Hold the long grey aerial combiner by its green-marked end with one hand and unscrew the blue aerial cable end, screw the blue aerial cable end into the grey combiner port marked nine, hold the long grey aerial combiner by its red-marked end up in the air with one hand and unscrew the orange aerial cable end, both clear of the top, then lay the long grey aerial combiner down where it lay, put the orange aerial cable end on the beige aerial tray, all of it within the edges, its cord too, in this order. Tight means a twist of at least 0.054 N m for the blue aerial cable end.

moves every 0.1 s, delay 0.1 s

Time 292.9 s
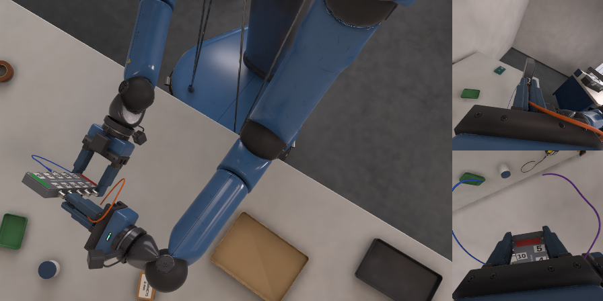C582 R424763269450521416582481447060e466752397 L427727261418518554548471583007e521736291

hold
hold
hold
hold
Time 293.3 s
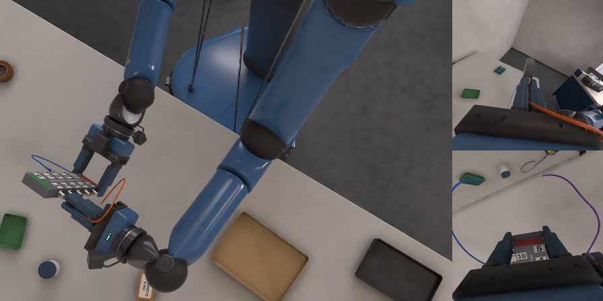C582 R424763269450521416582481447060e466752397 L427727261418518554548471583007e521736291

L502499500
L505499498
L509498495
L513496491
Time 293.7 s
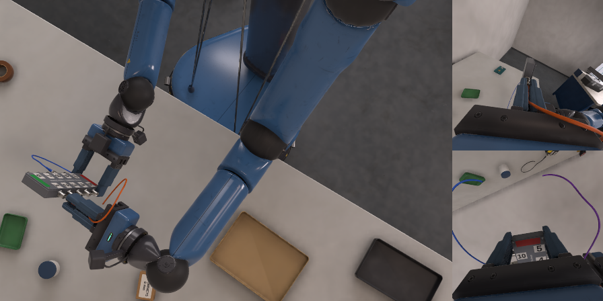C582 R424763269450521416582481447060e466752397 L428727260418518554548471583007e521736291

L518494485500499500500
L522493480499498501500
L521493479499497501500
L518492480499497500500
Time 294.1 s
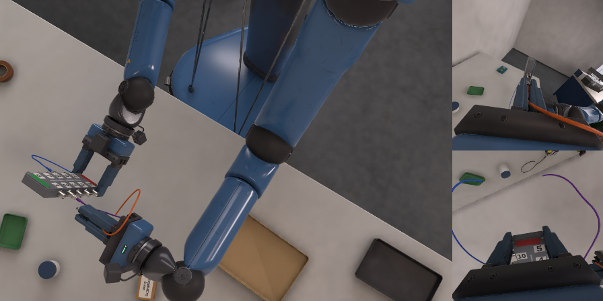C582 R424763269450521416582481447060e466752397 L435725254417518553547472584007e524736289

L513493484499497500500
L507495489499497501500
L503498495
L501499499
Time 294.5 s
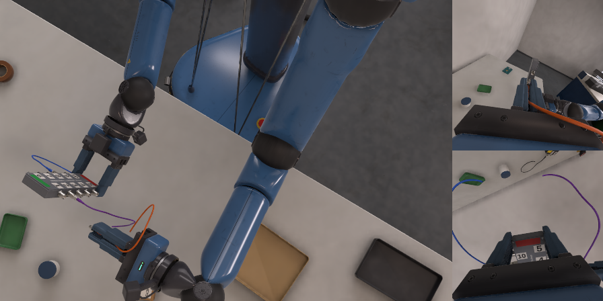C582 R424763269450521416582481447060e466752397 L441722246414518548543473586007e527735286

hold
hold
B499502504
B496506516
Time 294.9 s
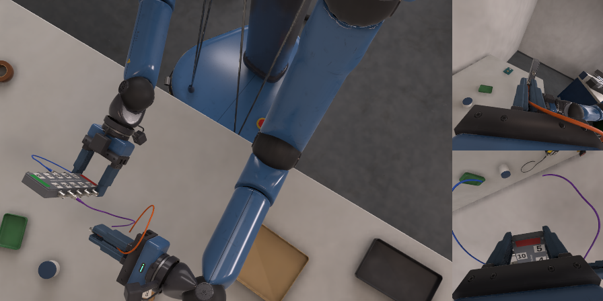C582 R424763269450521416582481447060e466752397 L441722246414518548543474586007e527735286

B492512531
B489518546
B487522557
B485524563
